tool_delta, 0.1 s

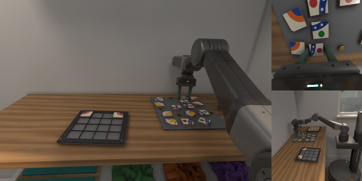R 327 359 907, 0 100 0, -100 0 -4, 56. Base. Camera 387, 1 34 94, 100 -3 0

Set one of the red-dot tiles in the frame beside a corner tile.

R500500502500500500482
